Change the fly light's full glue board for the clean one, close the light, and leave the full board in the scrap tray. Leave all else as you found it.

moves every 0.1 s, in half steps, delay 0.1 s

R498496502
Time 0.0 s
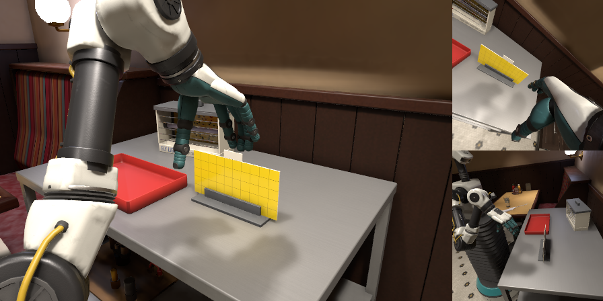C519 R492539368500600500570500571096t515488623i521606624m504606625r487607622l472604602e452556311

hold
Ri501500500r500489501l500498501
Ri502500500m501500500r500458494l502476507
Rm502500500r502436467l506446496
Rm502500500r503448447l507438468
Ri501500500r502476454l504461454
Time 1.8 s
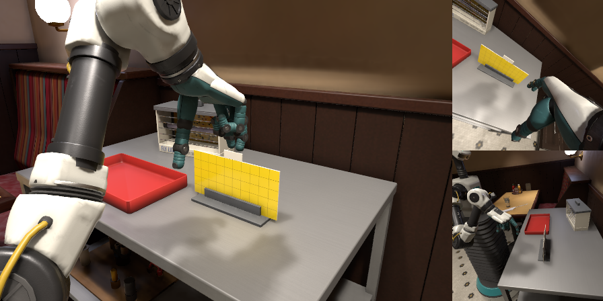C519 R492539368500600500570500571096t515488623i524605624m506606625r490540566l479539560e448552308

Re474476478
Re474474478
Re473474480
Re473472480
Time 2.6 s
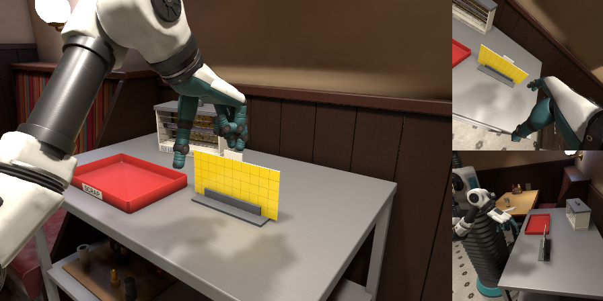C519 R492539368500600500570500571096t515488623i524605624m506606625r490540566l479539560e437543304

Re482476486
Re486480489
Re490484490
hold
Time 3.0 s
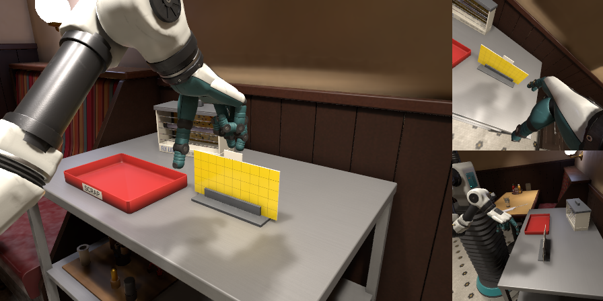C519 R492539368500600500570500571096t515488623i524605624m506606625r490540566l479539560e433538302

Re498492491
hold
hold
hold
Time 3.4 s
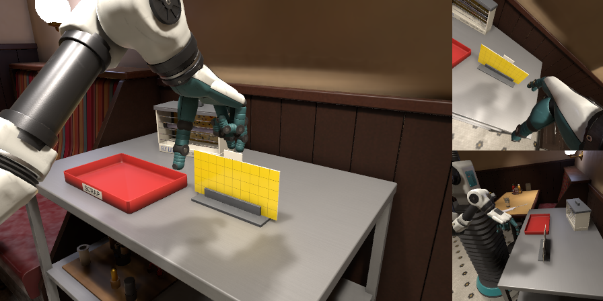C519 R492539368500600500570500571096t515488623i524605624m506606625r490540566l479539560e432537302

hold
hold
R514492501500506500500t500502501i500497501m500498500
R534490503500514500500t500512501i500485501m500488500
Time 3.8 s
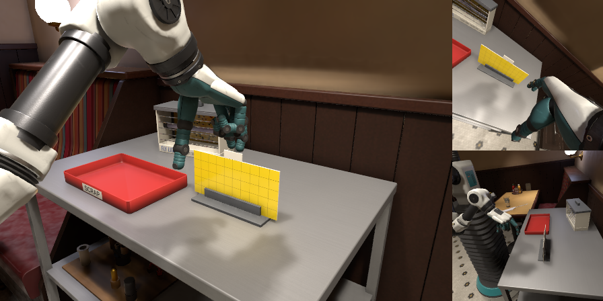C519 R492539368500600500570500571096t515488623i524605624m506606625r490540566l479539560e432537302

R564486505500524500500t500511501
R584484507500530498500t500514501i500489500m500488500
R600480509498536498500t500512500i500490500m500488500
R603480507498538500500t500512500i500489500m500488500
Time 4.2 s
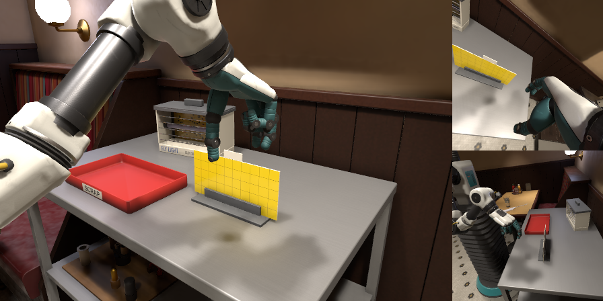C519 R506537368500600500581500558075t515502625i524590626m506593625r490540566l479539560e436535310

R605480507500540498500t500512500i500489500m500488500
R603480507500538498500t500511500i500489500m500488500
R595482505500536498500t500510500i500488500m500488500
R583482505498532498500t500509500i500494500m500488500
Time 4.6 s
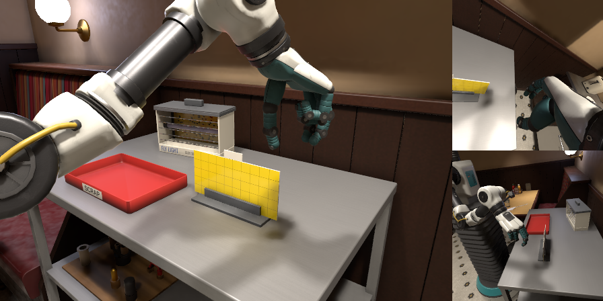C519 R527534370499600500593501536046t515516625i524576626m506577625r490540566l479539560e443527324

R563486503498524498500t500508500i500494500m500495500
R540488504498516498500t500503500m500496500
R518492500t500504500
R504494501t500507499i500495499m500495499r500501499l500500499
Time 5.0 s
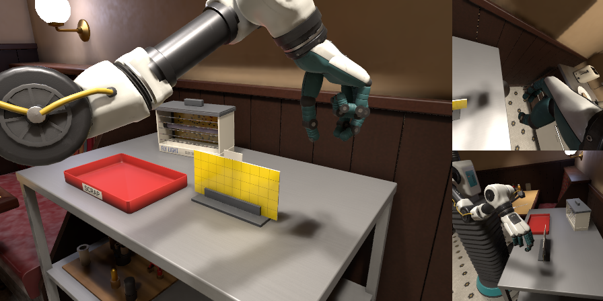C519 R539533370499600499598501521030t515524625i524568626m506569625r490540566l479539560e449517334

R498494500500500498500t500502500i500500499m500499500r500501500
Ri500501500
hold
hold
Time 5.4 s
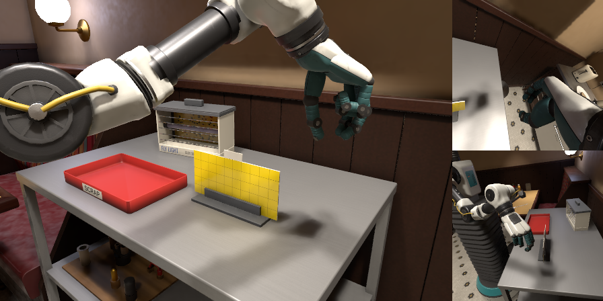C519 R539532370500600500598500521026t515526625i524568626m506567625r490541566l479539559e449517334

hold
R494494501
hold
hold
R496494499
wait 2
B500500501
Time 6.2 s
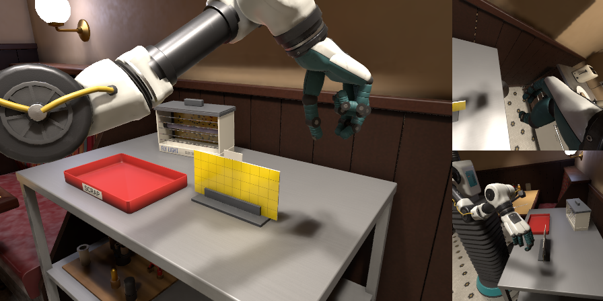C519 R539532370500600500598500521026t515526625i524568626m506567625r490541566l479539559e449517334

B501499507
B503498518
B504497530
B506495541
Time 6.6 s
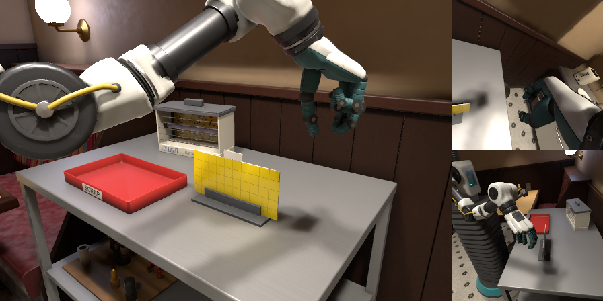C519 R538532376500600500597500524026t515526625i524568626m506567625r490541566l479539559e450517336

B508494551
B509493560
B510493567
B511492574
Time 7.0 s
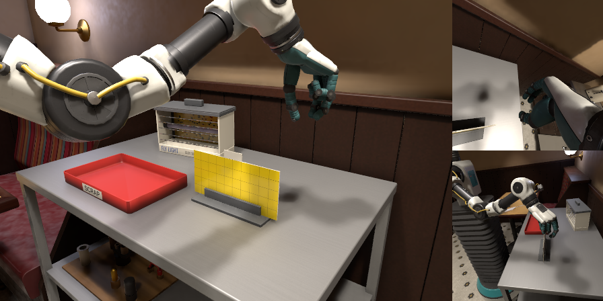C519 R536532405500600500592500538026t515526625i524568626m506567625r490541566l479539559e453517351

B513491580
B513491583
B513491584
B513491585
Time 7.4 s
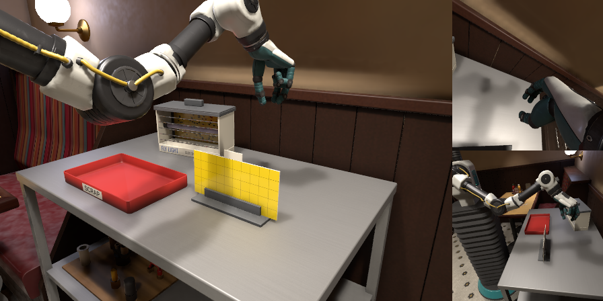C519 R523532447500600500581500558026t515526625i524568626m506567625r490541566l479539559e454517375

B512491583
B512492579
B511492574
B510493567
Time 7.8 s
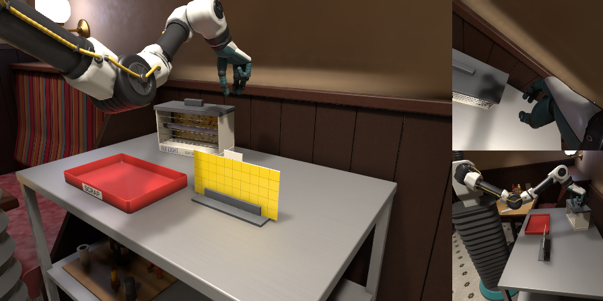C519 R500532485500600500566500575026t515526625i524568626m506567625r490541566l479539559e450517400

B509493559
B508494550
B506495541
Rl500500501 B504497529
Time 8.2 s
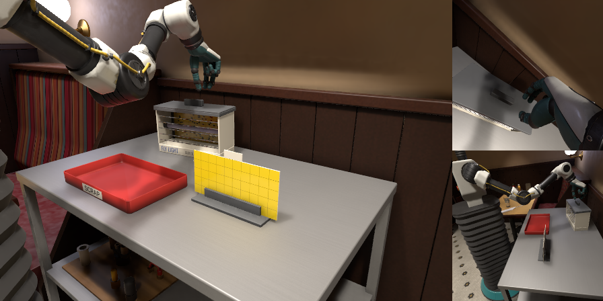C519 R479532509500600500553500585026t515526625i524568626m506567625r490541566l479539559e443517417

B503498518
hold
hold
hold
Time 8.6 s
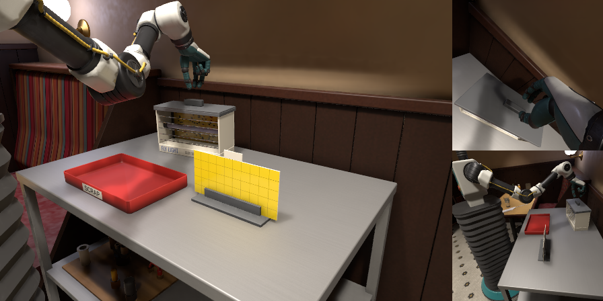C519 R472532514500600500549500587026t515526625i524568626m506567625r490541566l479539560e440517423

hold
hold
hold
hold
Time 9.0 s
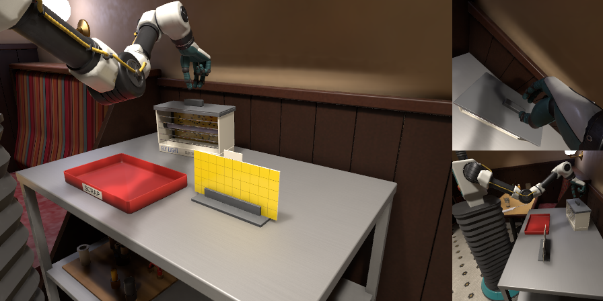C519 R473532514500600500549500587026t515526625i524568626m506567625r490541566l479539560e440517423

hold
R496512499
R494528501
R493546503500498500500
R493550503
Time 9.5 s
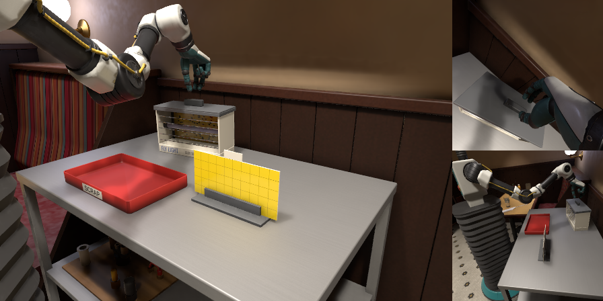C519 R472535514500600500549500587026t515526625i524568626m506567625r490541566l479539560e440518422

R496544501
R496530497
R498512498502500500500
hold
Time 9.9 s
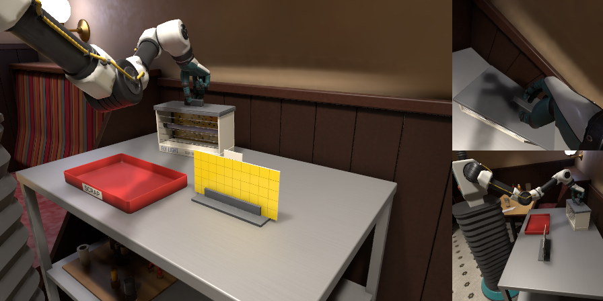C519 R472544515500600500548500588026t515526625i524568626m506567625r490541566l479539560e439520420

R498496498
Rt500506500i500494500m500495500
hold
Ri500494500m500495500
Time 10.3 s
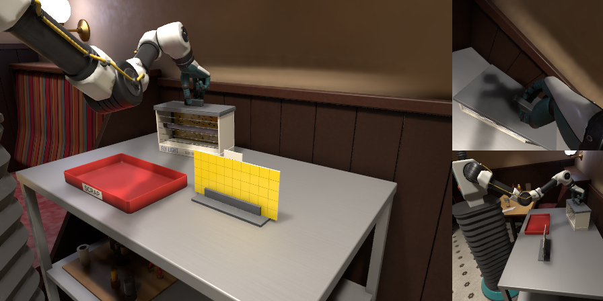C519 R472545515500600500548500588025t515527625i524567626m506567626r490541566l479539560e439521420

Rt500505500i500494500m500495500
Rt500505500i500499500m500499500
Rt500505500
Rt500507498i499494498m500495498l500500499
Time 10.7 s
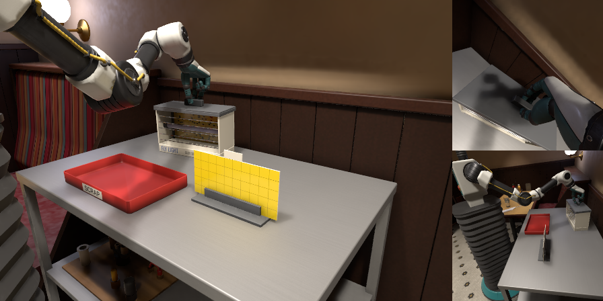C519 R472545515500600500548500588014t515533625i524562626m506562626r490541566l479539560e439521420

Rt502520492i498485496m500487495r500500497l500500498
R498496498t504532484i497478492m499481491l501500497
Rt505536481i496477491m499480490r500500497
Rt505537481m499480490r500500497l501501497
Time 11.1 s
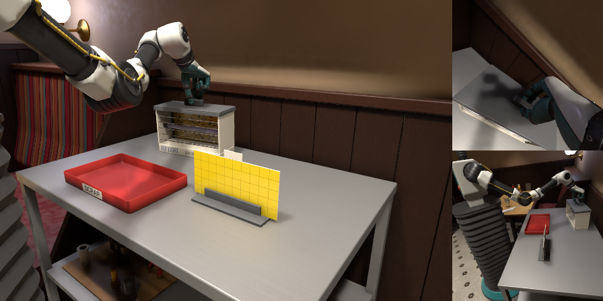C519 R472545515500600500548500588010t515535624i525561626m506561626r490541564l478539558e439521420

Rr500500497
Rl501500498
Rt503537480r500500497l500500498
hold
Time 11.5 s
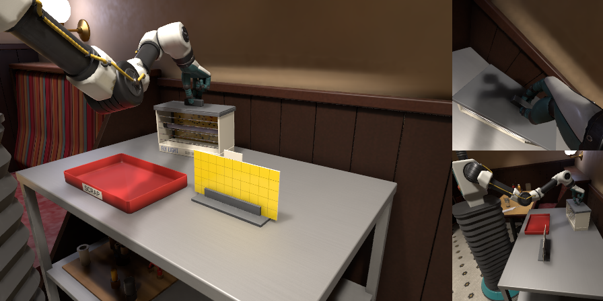C519 R472545515500600500548500588009t517535624i525560626m510560625r490541561l479540555e439521420

Rr500501497l500500498
R495482497
R495460497m495480490r500501498l500501498
R494440499
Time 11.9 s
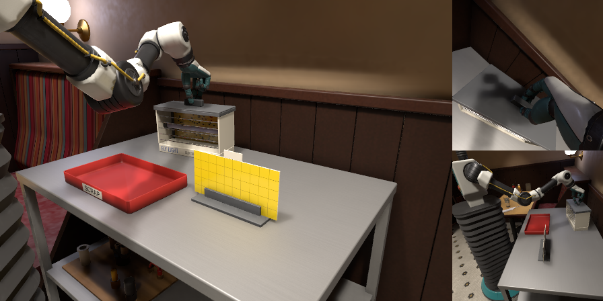C519 R472545515500600500548500588009t517536624i525560626m510560626r490541558l479540553e439521420

R496424499
R495452495r499501499l500501499
R499476496
hold
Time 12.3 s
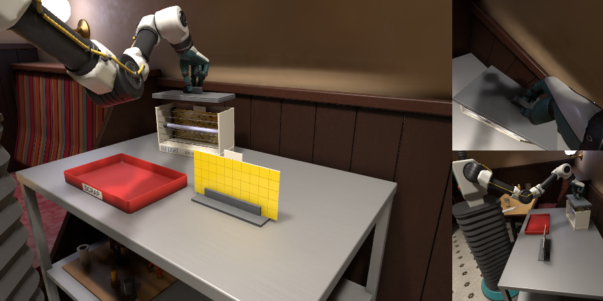C519 R471534515500600500548500588009t515536624i524560626m505560626r490542557l478541551e440518422

R500496500
hold
R496494497
hold
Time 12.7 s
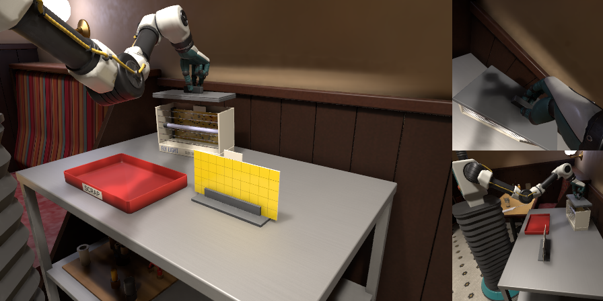C519 R472534515500600500548500588009t515536624i524560626m505560626r490542556l478541551e440517423

R499496494500498500500
R507496485500492500500
R517498475500486500500
R533498458500476500500
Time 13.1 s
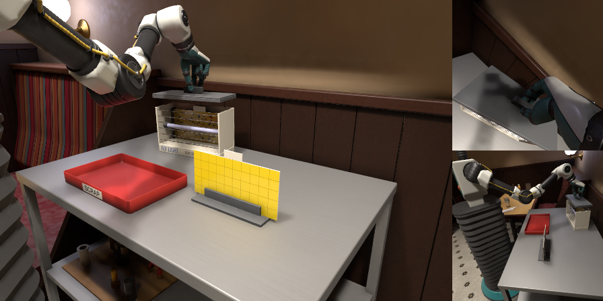C519 R473534514500600500545500589009t515536624i524560626m505560626r490542556l478541551e441518422

R544500444500466500500
R552500435500460500500
R553500433500458500500
R552500435500458500500i495478490r500501499
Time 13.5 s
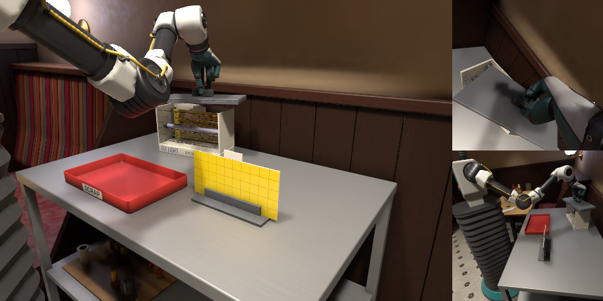C519 R482536504500600500524500597009t515536624i524560626m505560626r490542556l478541551e455520411

R552500437500458500500
R552500435500458500500
R550500435500458500500
R553500433500458500500t499536480i504476490m501485491
